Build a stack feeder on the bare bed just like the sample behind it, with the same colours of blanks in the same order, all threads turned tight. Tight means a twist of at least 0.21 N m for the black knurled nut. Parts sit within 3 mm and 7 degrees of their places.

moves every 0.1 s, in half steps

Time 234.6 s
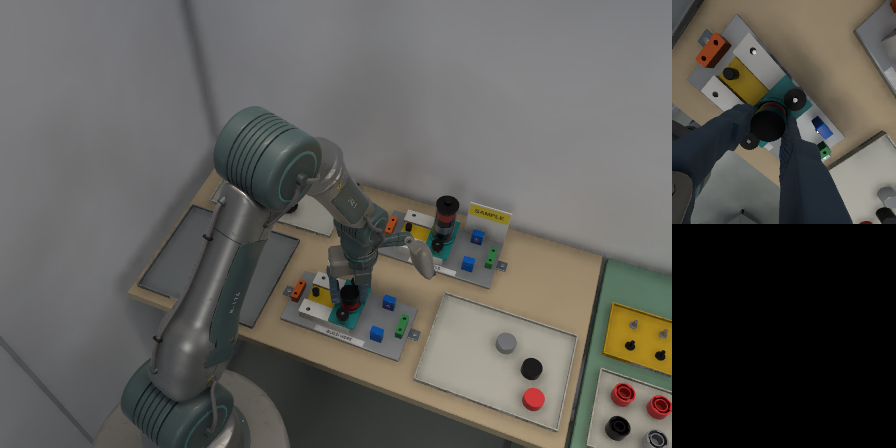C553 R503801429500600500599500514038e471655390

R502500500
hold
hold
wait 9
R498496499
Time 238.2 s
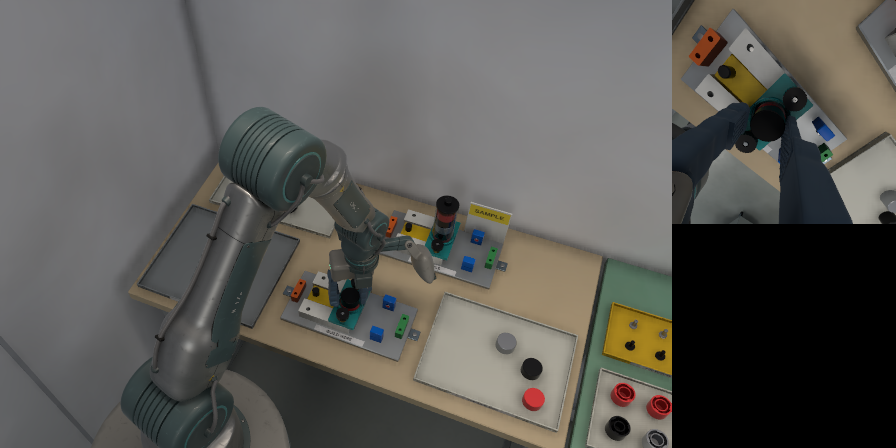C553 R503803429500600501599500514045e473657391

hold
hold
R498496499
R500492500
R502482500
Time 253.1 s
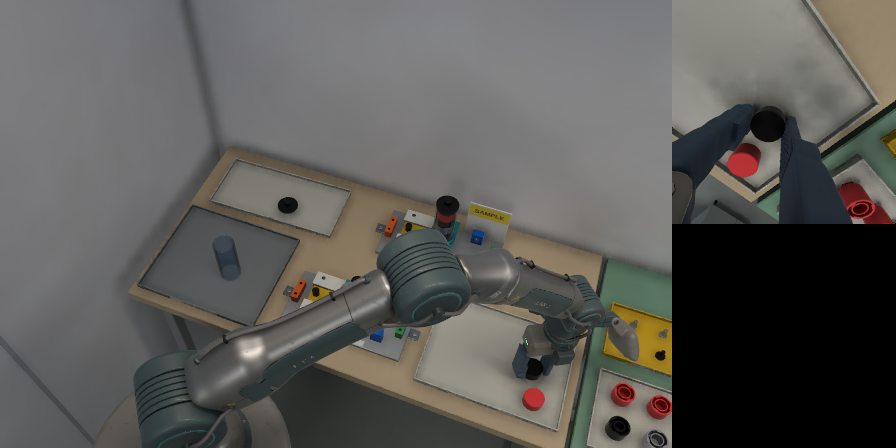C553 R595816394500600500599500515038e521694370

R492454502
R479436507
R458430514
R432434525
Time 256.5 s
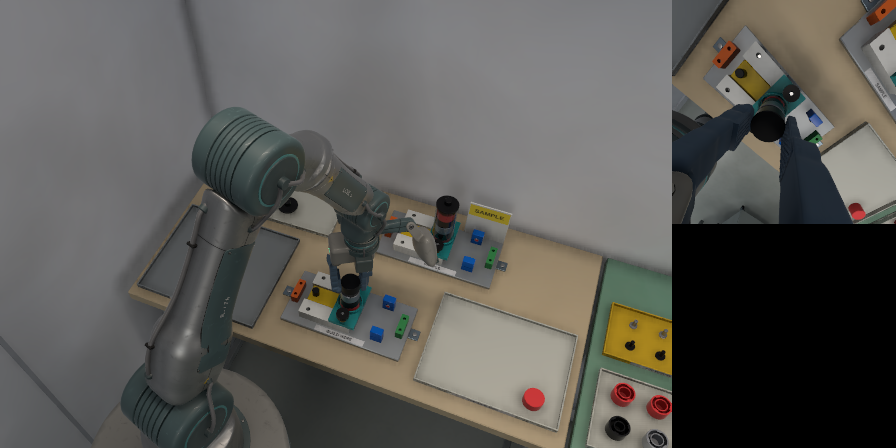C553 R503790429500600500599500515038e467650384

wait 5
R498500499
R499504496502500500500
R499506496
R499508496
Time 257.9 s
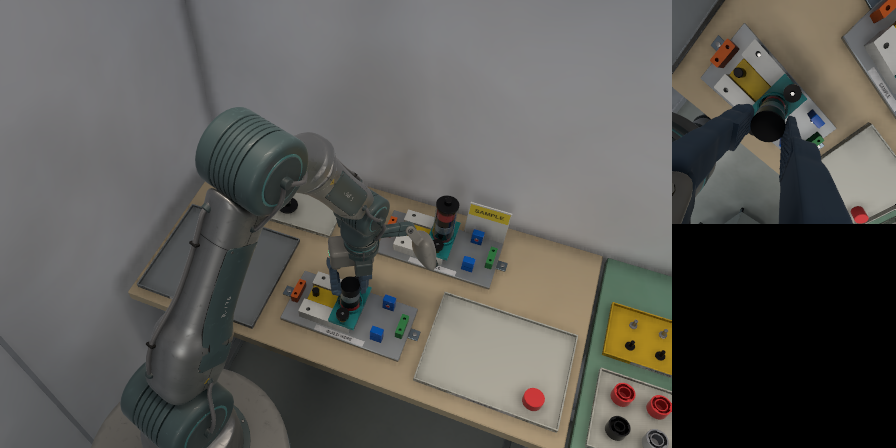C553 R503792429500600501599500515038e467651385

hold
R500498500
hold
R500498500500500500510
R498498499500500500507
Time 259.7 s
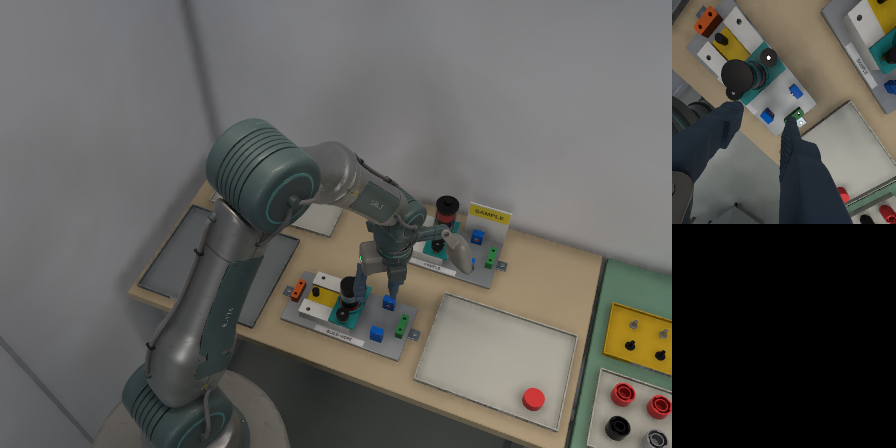C553 R520786420500600501598500519050e473650377

R614508435500492500500
R614510435500490498500
R614512437500490498500
R614514437499490496500
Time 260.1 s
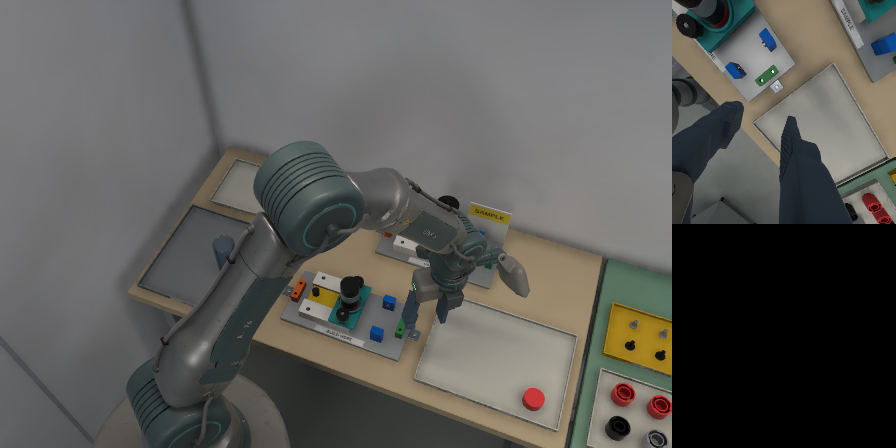C553 R541788408499600501597501524050e486656373

R614516437499490496500
R614516437500490498500
R612520437498490499500
R612524437500490498500
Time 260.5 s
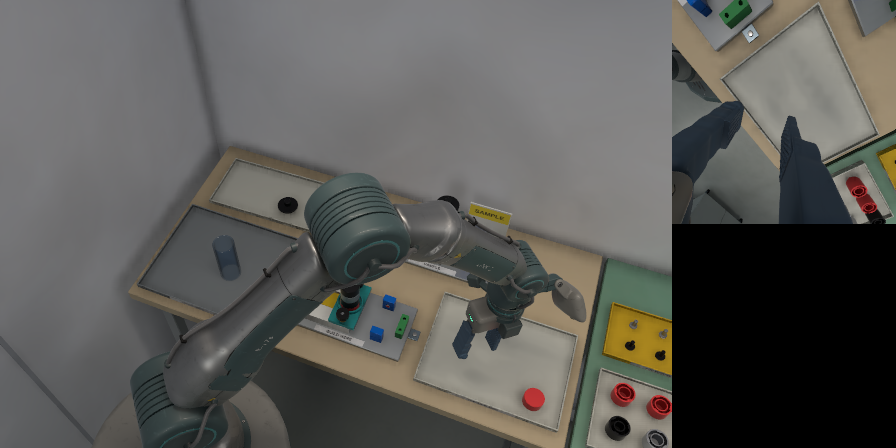C553 R564791395499600501595501531050e500665368

R609528440499490496500
R605534441499492496500
R587542452499494496500
R565552463500496498500
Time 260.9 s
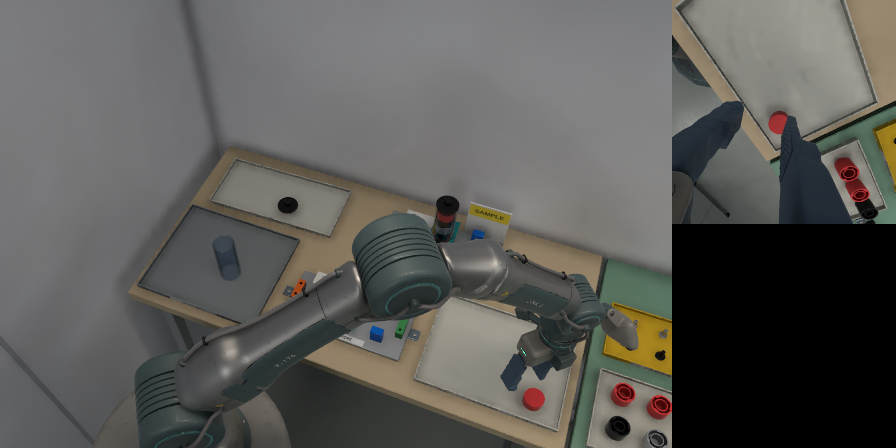C553 R588799382499600500593501538050e514678363

R538552478500496498500
R517546492
R504530499
hold
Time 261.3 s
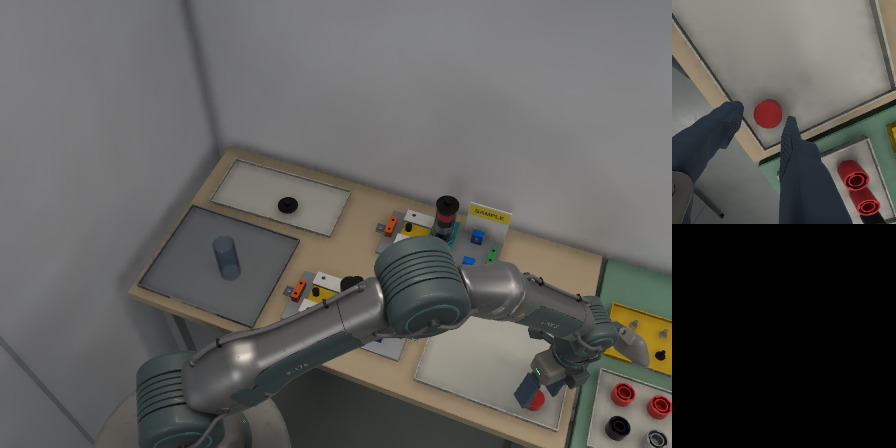C553 R594808379499600500592501539050e519687362

hold
hold
hold
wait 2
R496496501
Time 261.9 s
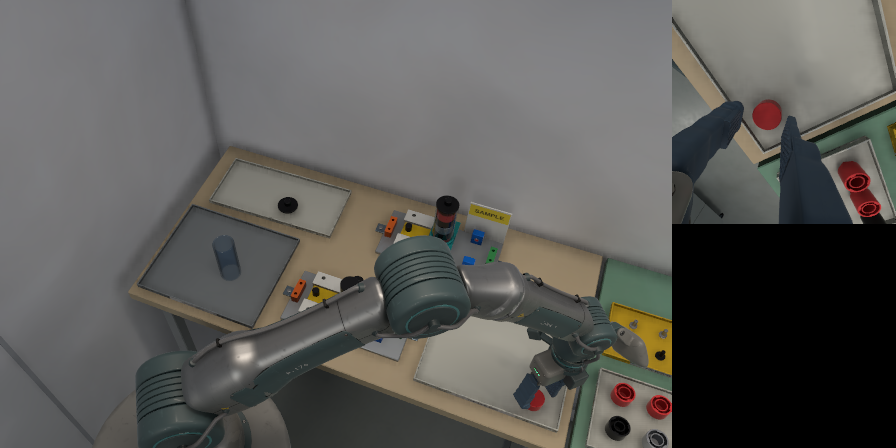C553 R594809379500600500592500539050e519687362

hold
hold
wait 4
R496514499
R493530498
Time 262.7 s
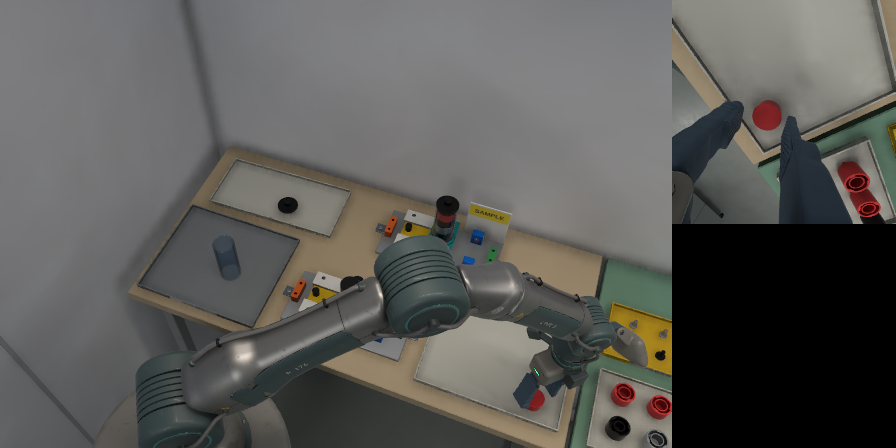C553 R594809380500600500592500539050e520687362

R491534498
R493522498
R495510497
R495502497500500500460
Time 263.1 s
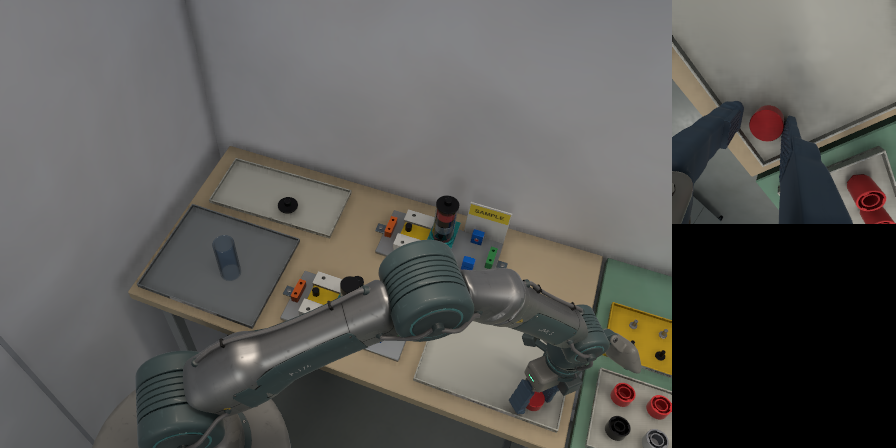C553 R593816379500600500592500539050e521690363

R498498499500500500460
R498496500500500500460
hold
R496496501500500498461
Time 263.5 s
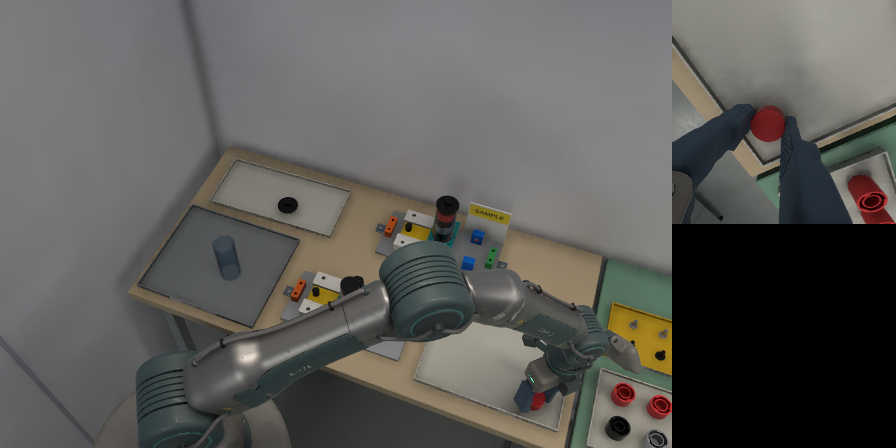C553 R593816379499600500592500539038e521690363

hold
R496492499
R496474499
R494452501
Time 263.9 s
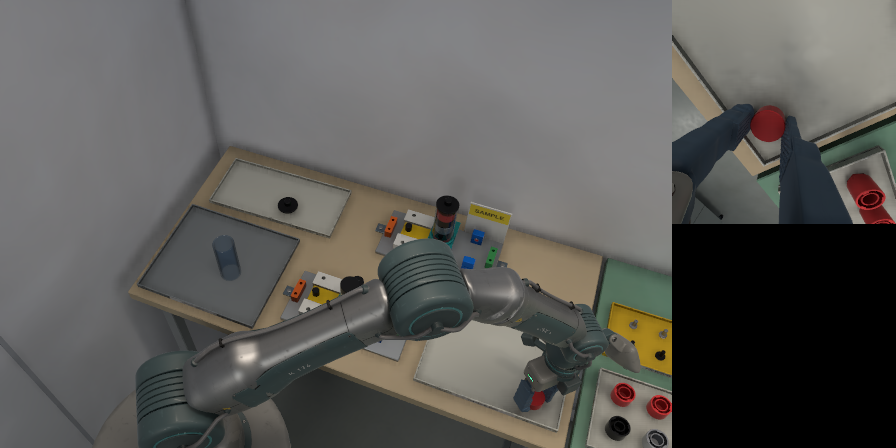C553 R592815379500600500592500539038e520689363

R480430509
R462422520
R435424537
R411432549
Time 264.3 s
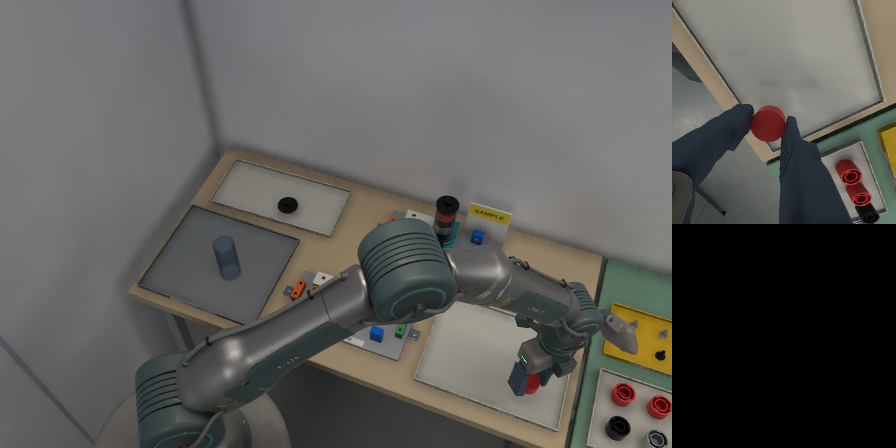C553 R586800383501600500592499539038e512677364

R395444557
R387452561
R386460563
R384464564
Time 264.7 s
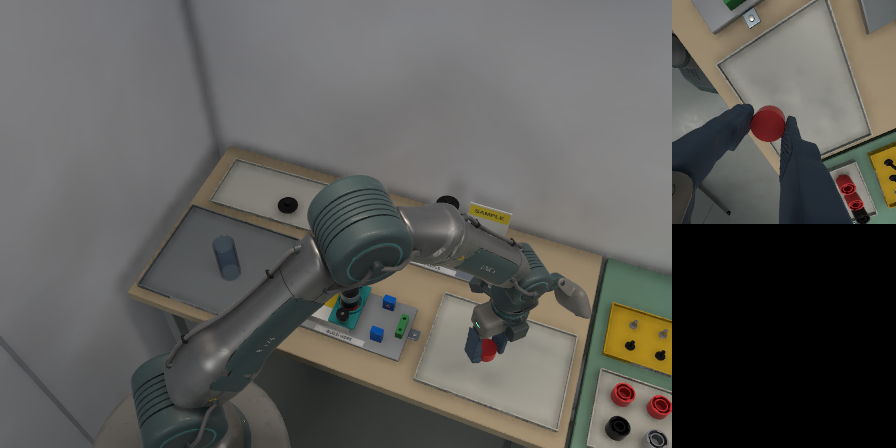C553 R564791395501600500592499539038e498663369

R384468564
R382470564
R382472564
R382474564
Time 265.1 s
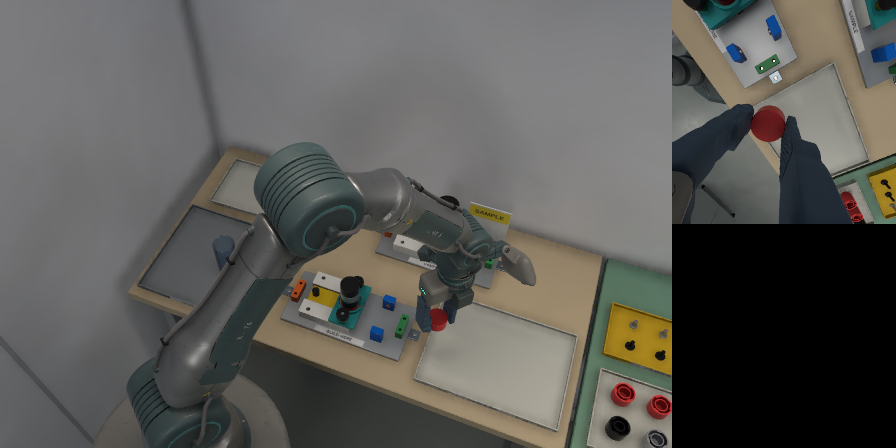C553 R541785408501600500592499539038e483653373

R382476564
R382480566
R384484564
R391488560
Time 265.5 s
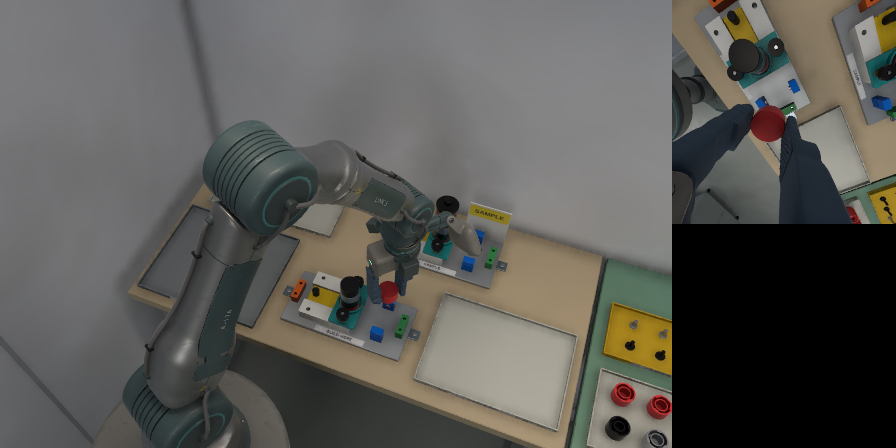C553 R518781421501600500592499539038e469648376

R408496552
R428504540
R454516524
R476524512
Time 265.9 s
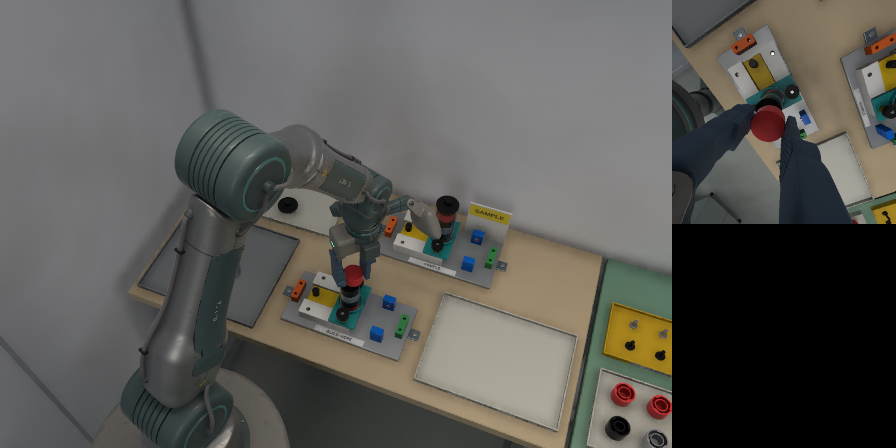C553 R503782430501600500592499539038e463647380

R493518504
R498506500
hold
hold
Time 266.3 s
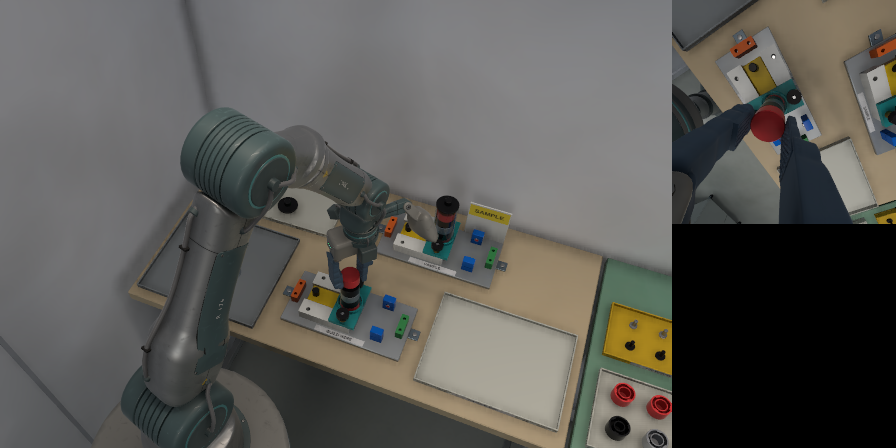C553 R503785431500600500592500539038e464648382

hold
hold
R500498498
hold
R500498498
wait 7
R500500498
R499504496
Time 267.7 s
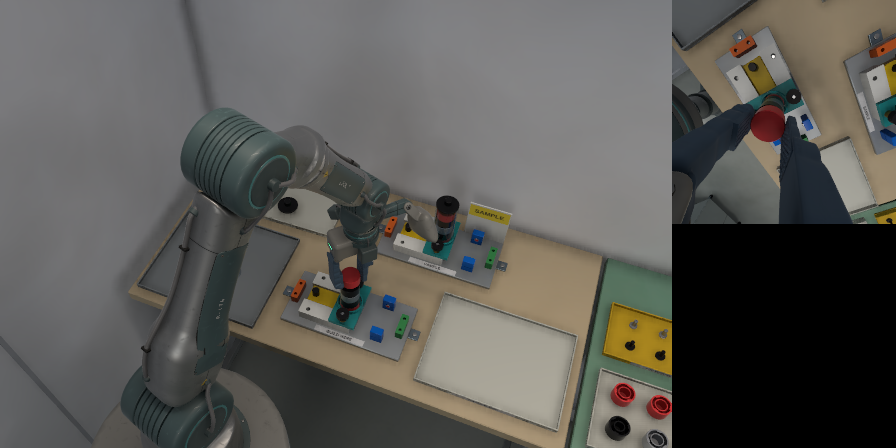C553 R503785430500600500592500539038e464648382

R499506496
R497508497
R497508497
R497510497
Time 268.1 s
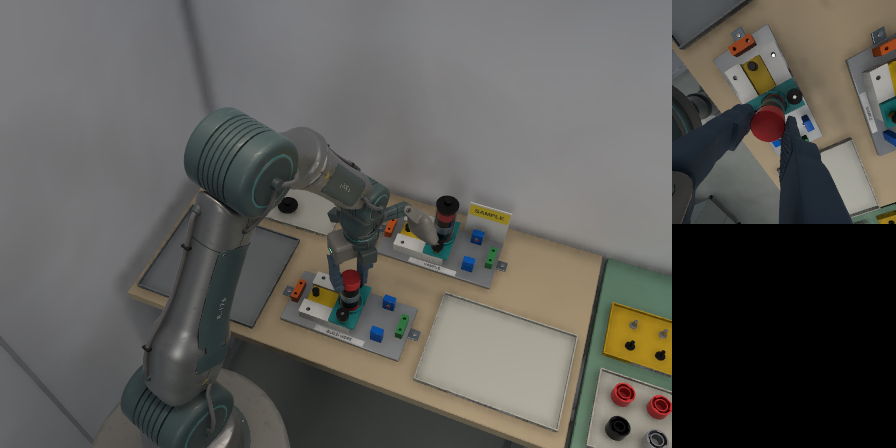C553 R503787430500600500592500539038e465649382

R500506498
R500498498
hold
R498498499
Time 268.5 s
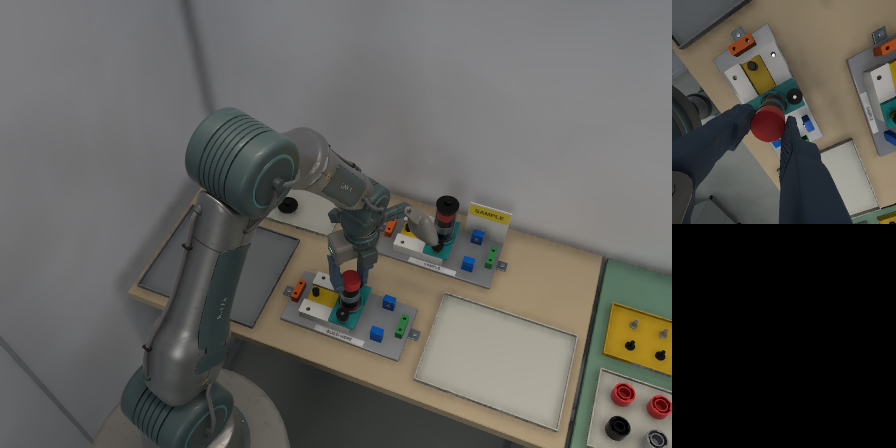C553 R503787430500600500592500539038e465649383

hold
hold
hold
R500498498500500500510
R500498498500500502507
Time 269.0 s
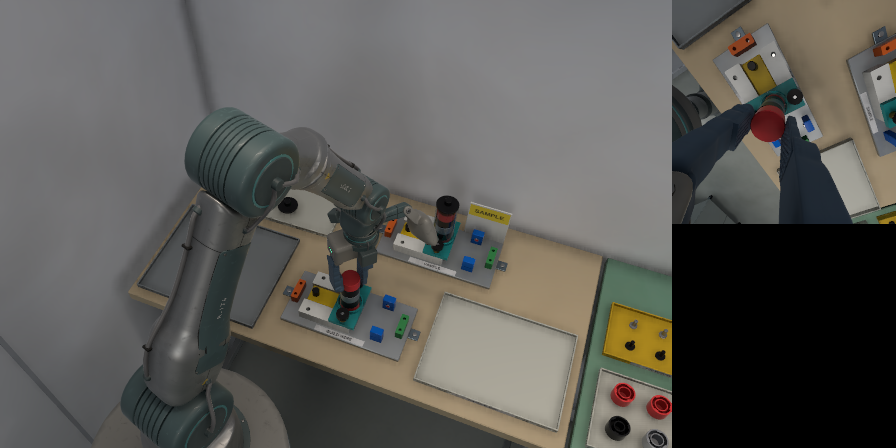C553 R503787430500600500592500539039e465649383

hold
hold
hold
R500494498
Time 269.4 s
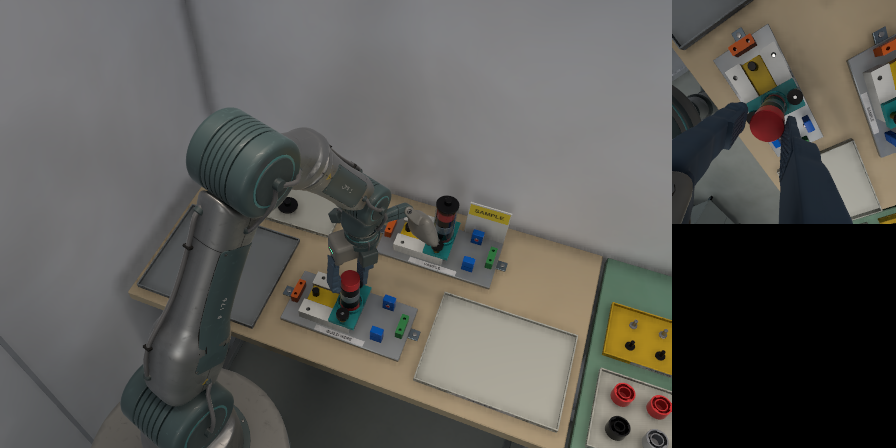C553 R503787430499600500592501539045e465649383

R500490500
R498476500
R494464501
R481464507
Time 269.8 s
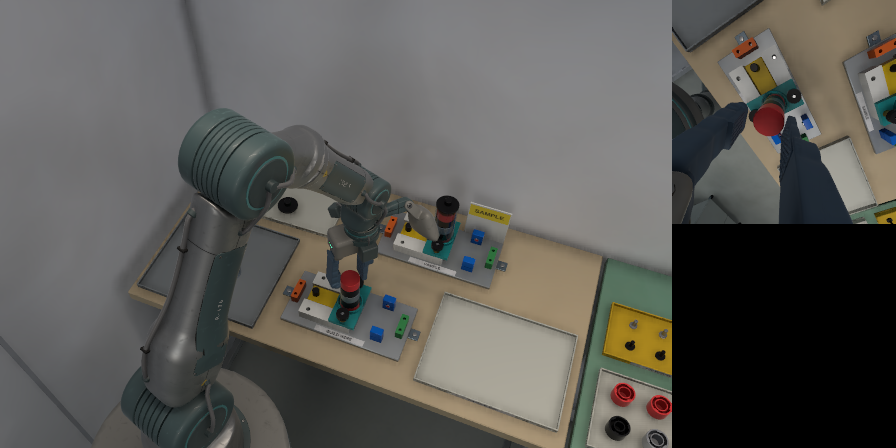C553 R502782430499600501592500539045e463647381

R462472513
R434482525
R414486534500500498516
R396490538
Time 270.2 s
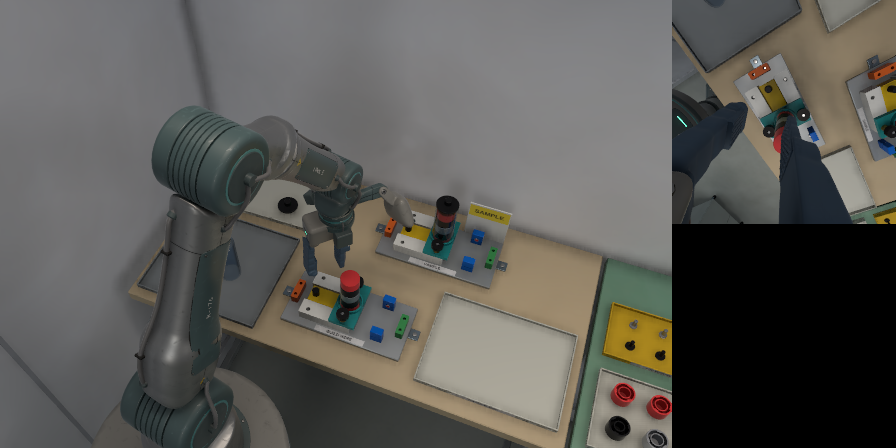C553 R489779436500600500592500539052e456645380

R387494542
R383496545
R381500546
R383502545
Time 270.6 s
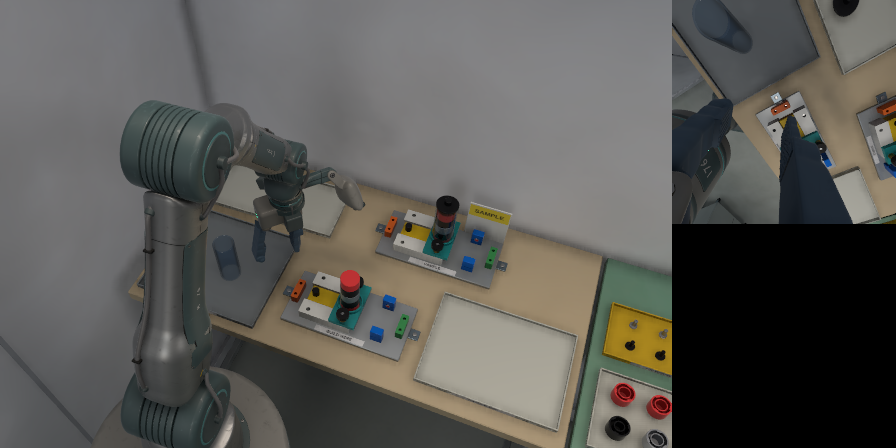C553 R465779446501600500592499539061e447644383

R383504545
R387506544
R395510540
R413516532500498502500
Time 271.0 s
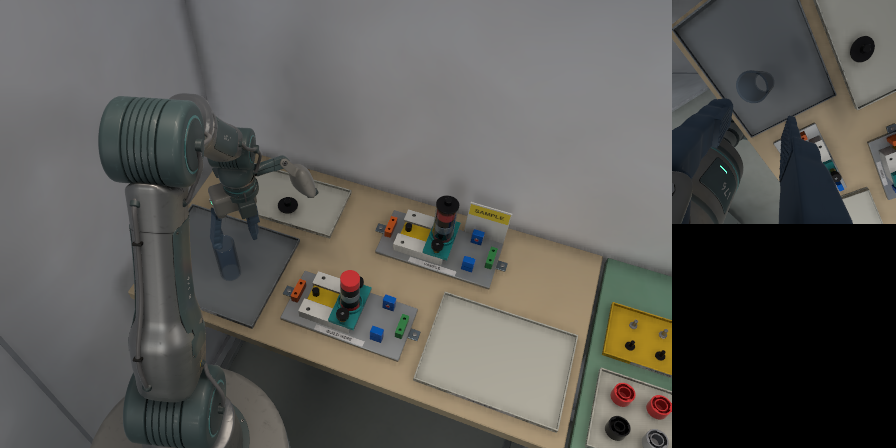C553 R444781454501600500592499539061e438646389

R432520525
R460524514
R481526507
R496518501
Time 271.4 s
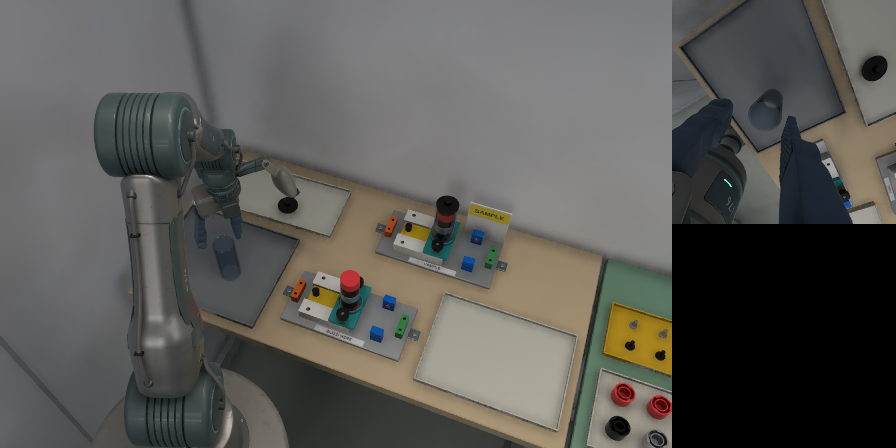C553 R436786458501600500592500540061e434649394

hold
hold
hold
hold
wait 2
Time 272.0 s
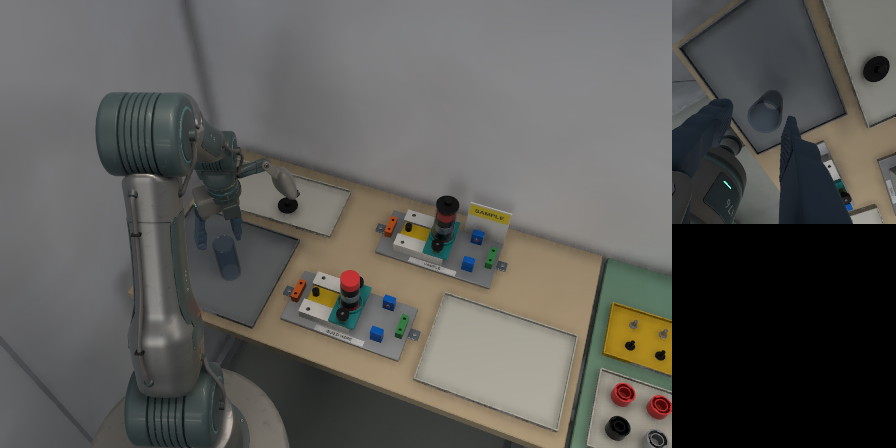C553 R436786458500600500592500540061e434650395

R501498496
R503498495
hold
hold
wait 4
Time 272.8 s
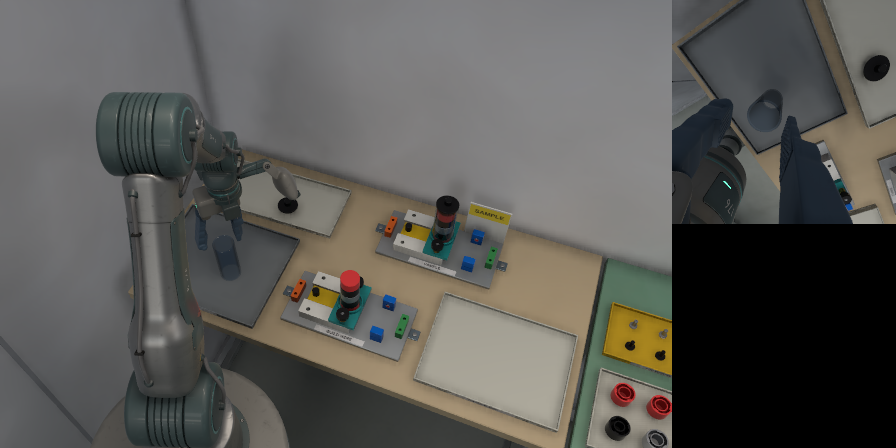C553 R436786457500600500592500540061e435650395

R500512498
R498528499
R497540497
R499538496
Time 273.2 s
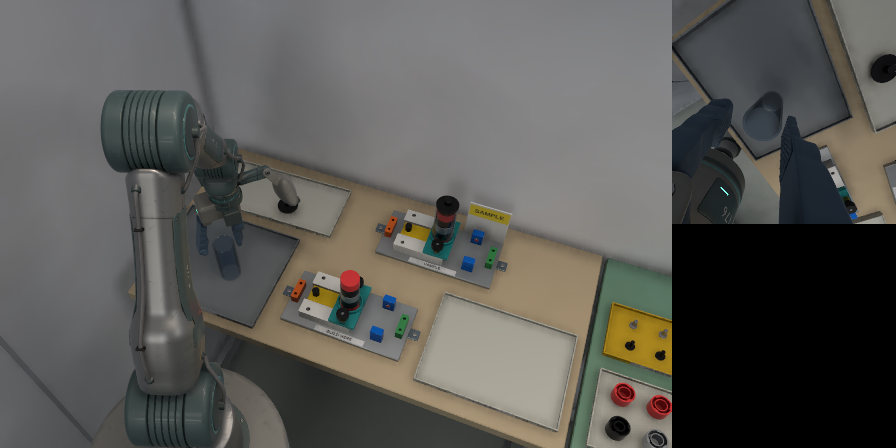C553 R436792458500600500592500540061e434652399

R499530494
R499522494
hold
R499502496500500500460
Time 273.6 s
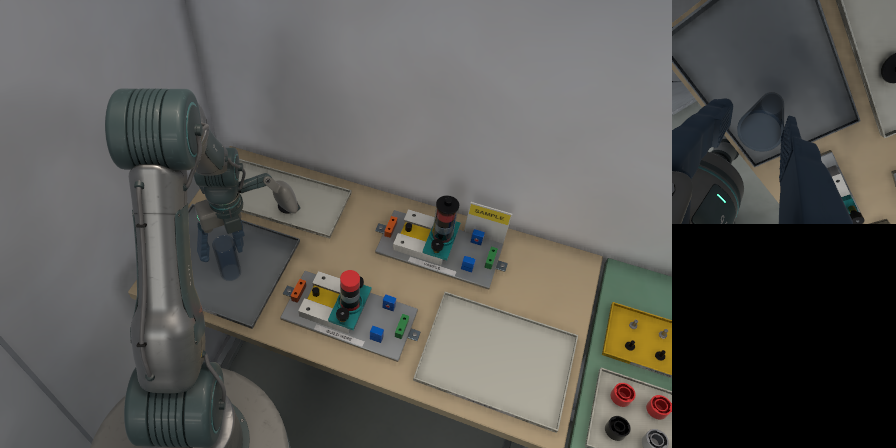C553 R436797457500600500592500540061e434654402

R500498498500500500460
R500498498500500500460
R500498498500500500460
R501494498500500500490
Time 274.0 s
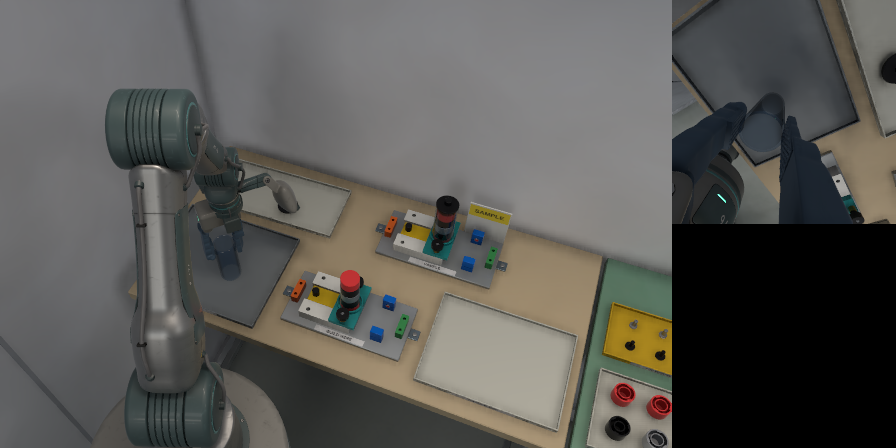C553 R435797457500600500592500540047e434654402

R501476498500496500490
R503452497500488502490
R511428493500474502500
R524414488500462500500
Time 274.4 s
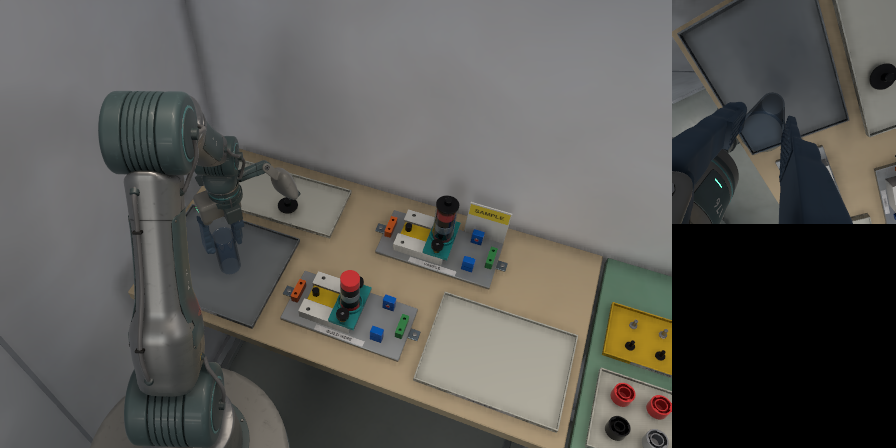C553 R436789457500600500588501548047e435651397

R545410481500450500500
R566416474500442500500
R586426466500432500500
R601436459500426500500
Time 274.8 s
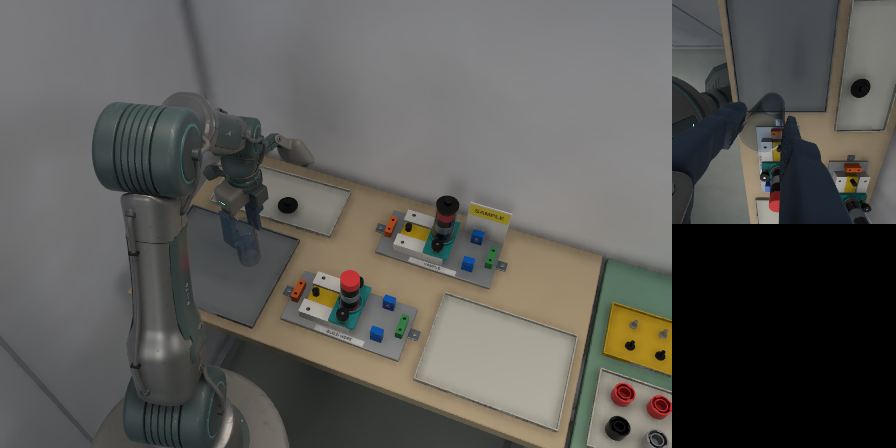C553 R451771451500600500557500582047e439644383

R608444455500422500500
R610450454500422500500
R613454456500422500500
R615458455500424498500
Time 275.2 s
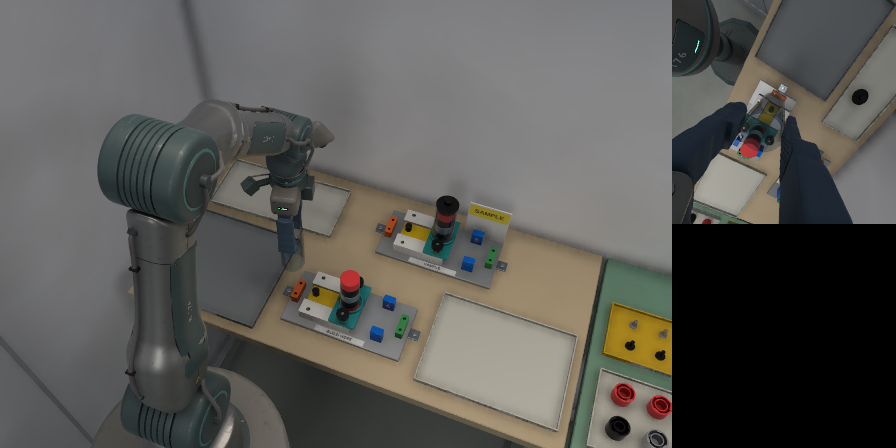C553 R473761443499600500506500600047e444640372

R613466456500430498500
R603474458500440498500
R584488465500454498500
R564500474500468498500
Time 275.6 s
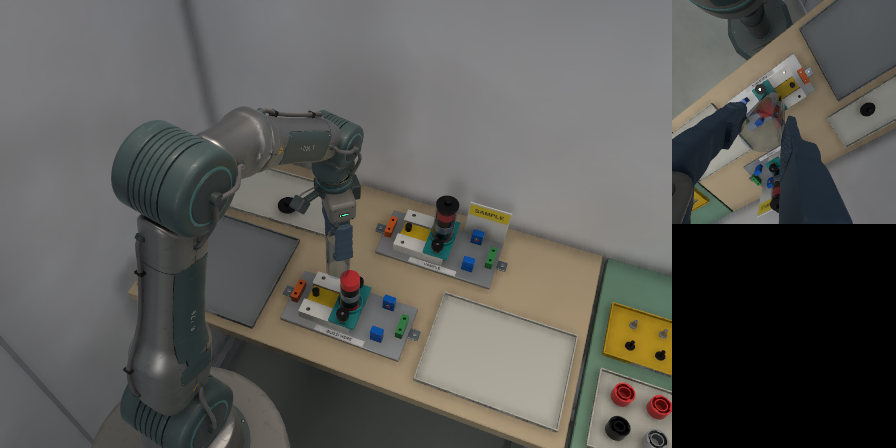C553 R491757436499600500470499595047e449640368

R539516484500480498500
R519524493500488498500
R503518497
hold
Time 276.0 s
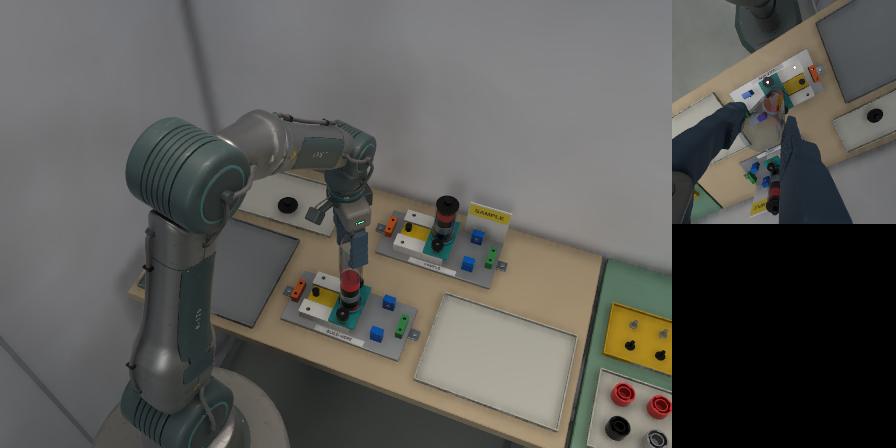C553 R496761434500600500460500592047e452641370

hold
hold
R500498498
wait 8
R498498499
R496498499
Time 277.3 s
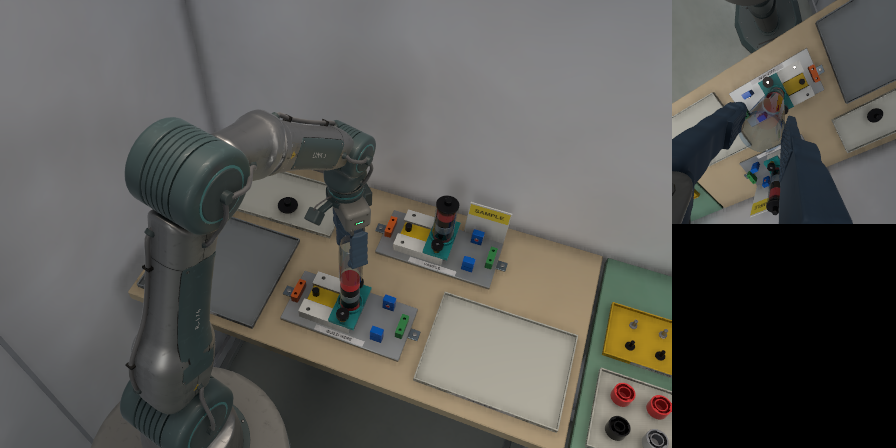C553 R496761434500600500461500592047e452641370

hold
hold
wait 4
R499500496
R499504496
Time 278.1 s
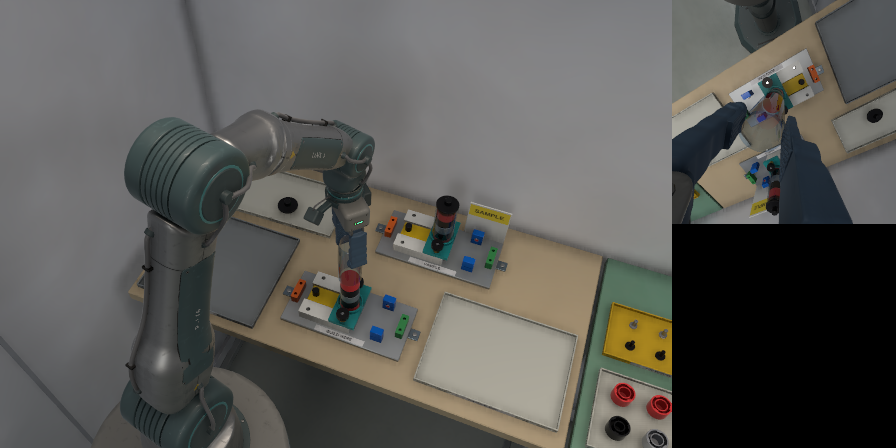C553 R496761434500600500461500592047e452641370

R497508497
R497510497
R498510499
R500508498501500498500
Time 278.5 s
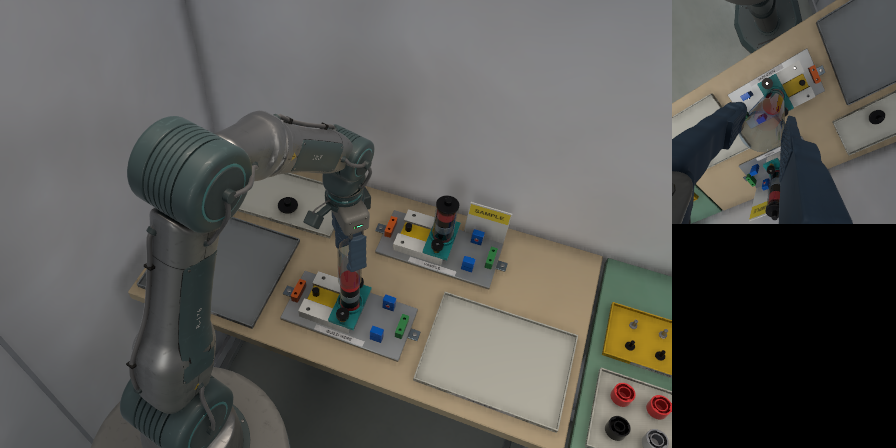C553 R496763434500600500461500592047e453641371

R500508498
R497508497
R498510499
R500510498
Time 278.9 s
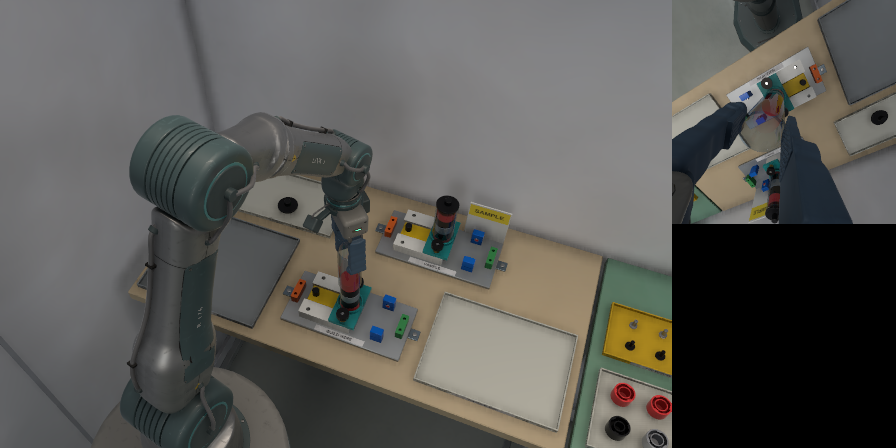C553 R496766433501600501461500592047e453641372

R500510498
R500510498
R498510499
R500510498
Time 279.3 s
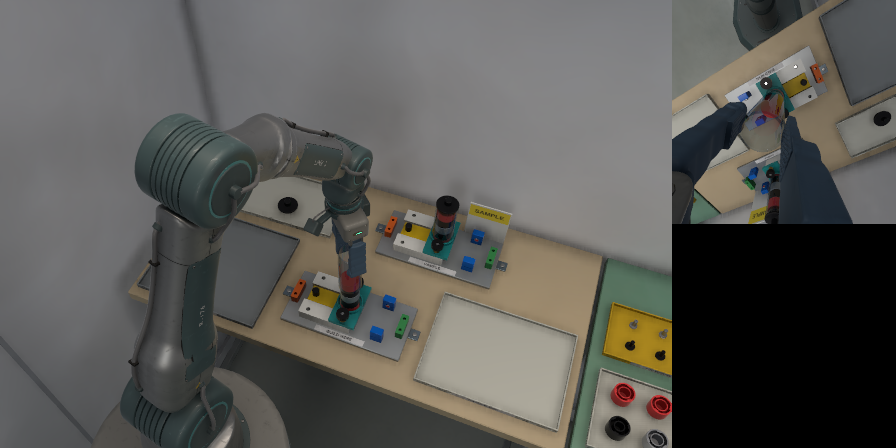C553 R496768434501600501461500592047e454642373

R500508498
R500508498
R498508499
R498510499
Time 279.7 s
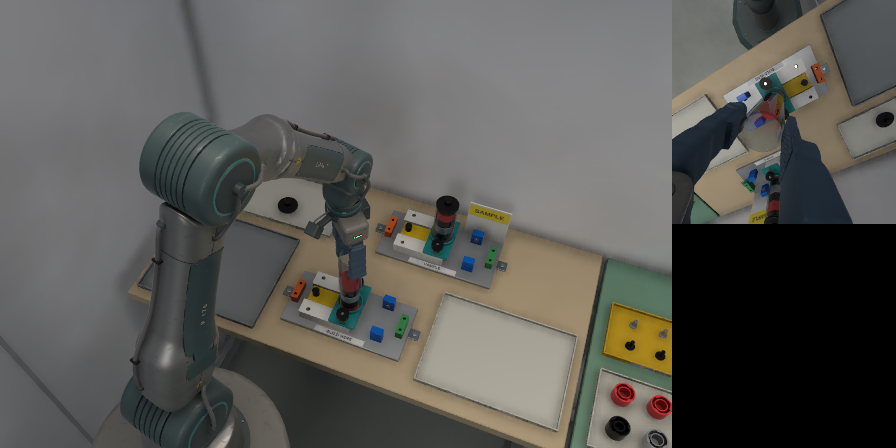C553 R496770434501600501461500592047e455643374

R498510499
R500510498
R500510498
R500510498
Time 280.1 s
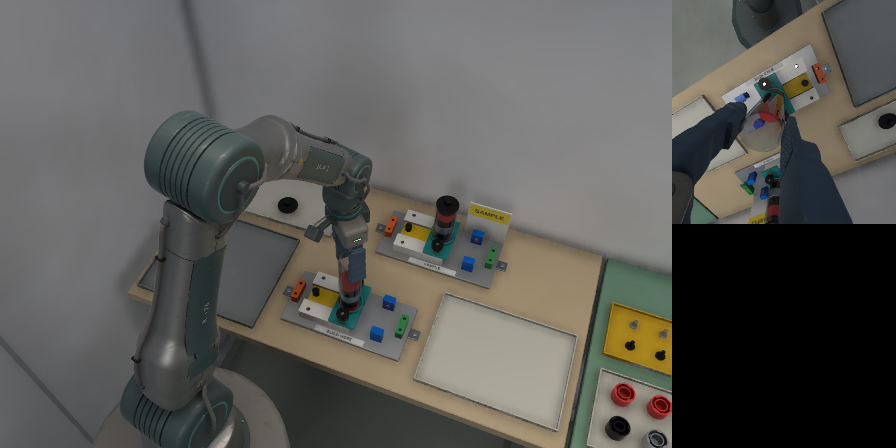C553 R496773434501600500461500592047e456643376

R498508499
R498508499
R500508498
R500510498
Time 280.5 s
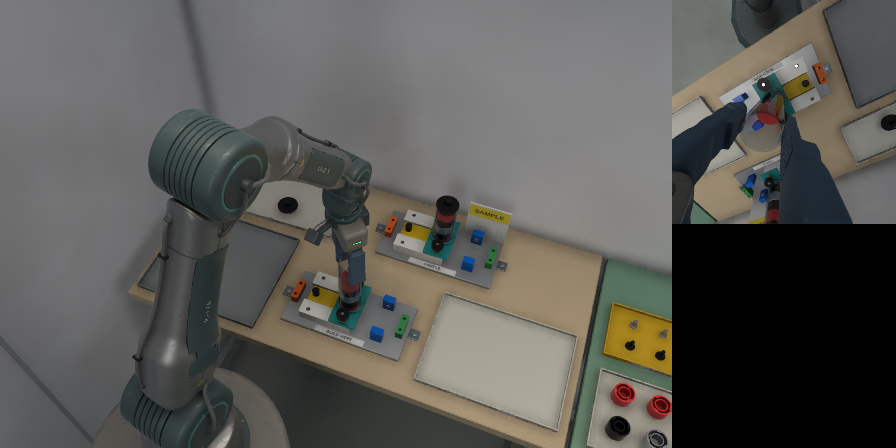C553 R496775434501600501461500592047e457644377

R500510498
R498510499
R498508499
R500508498
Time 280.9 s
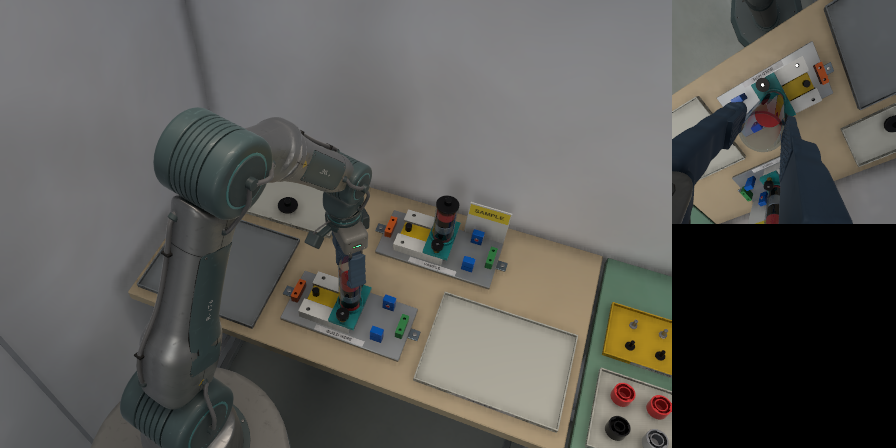C553 R496778434501600501461500592047e458645379

R499510496
R499510496
R498510499
R498510499
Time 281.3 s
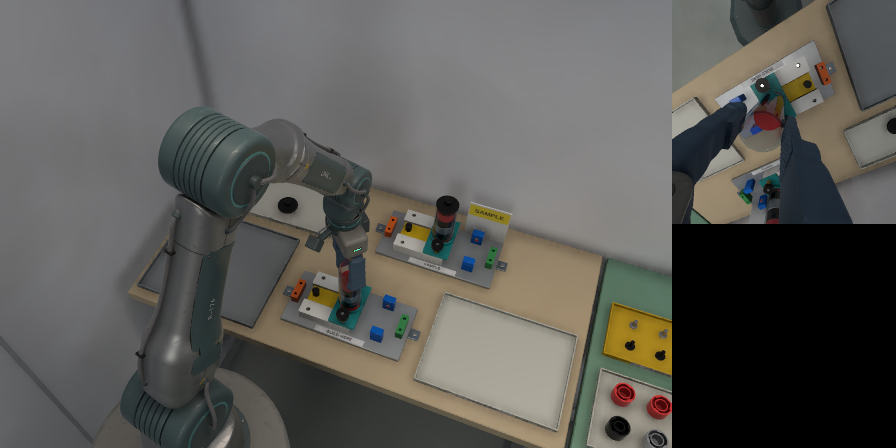C553 R496780433501600501461500592047e459646380

R498510499
R500508498
R500508498
R500510498
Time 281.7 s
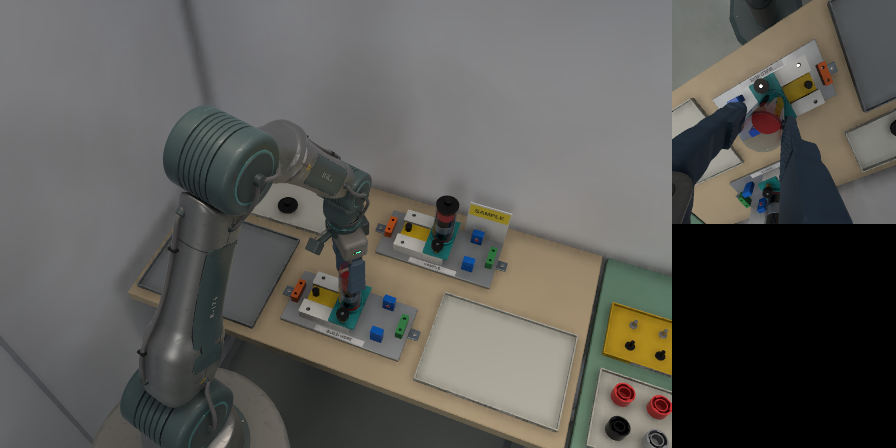C553 R496782433501600501461500592047e460647381

R500508498
hold
hold
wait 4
R498500499
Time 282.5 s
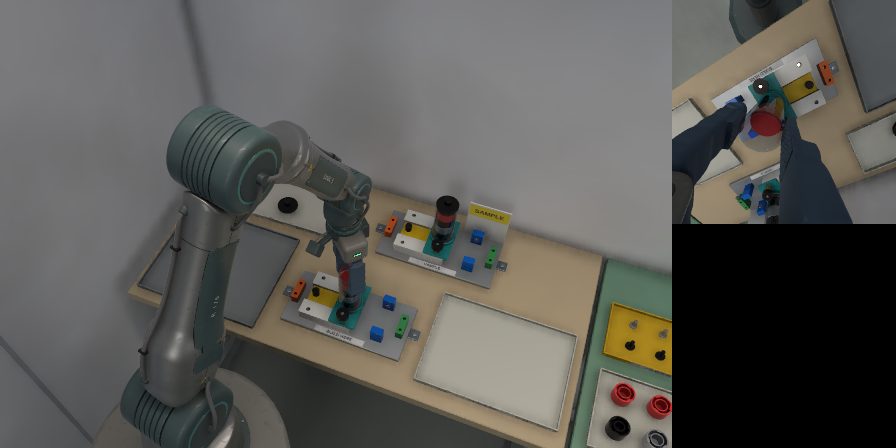C553 R496784433501600501461500592047e460647382

R498502500
R498506500
R498508500
R498508499
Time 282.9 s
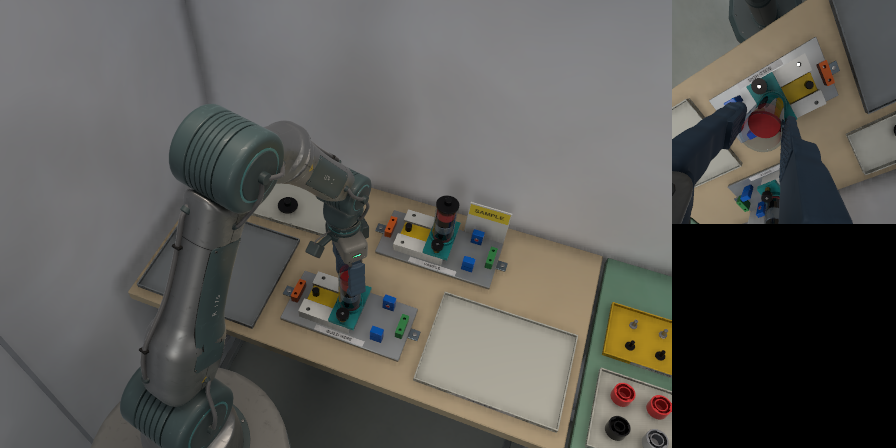C553 R496786434501600500461500592047e461648383

R498508499
R498508499
R500508498
R500498498
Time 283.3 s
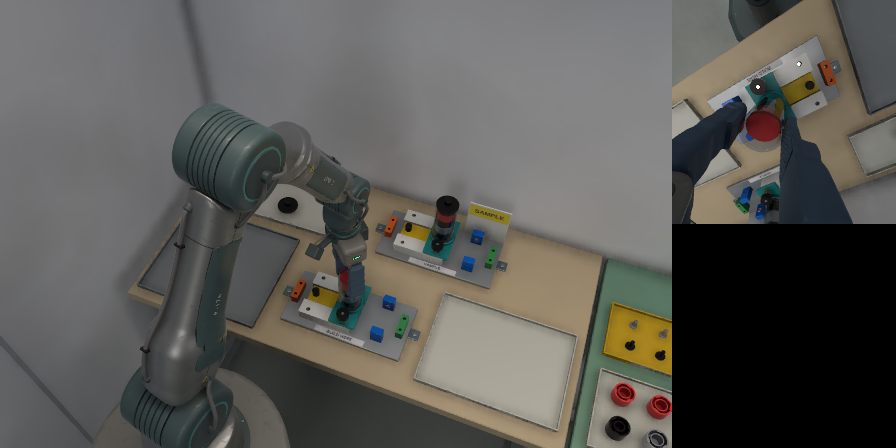C553 R496787434501600501460500592047e461648384

hold
hold
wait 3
R498498499500500500510
R498498499500500500508
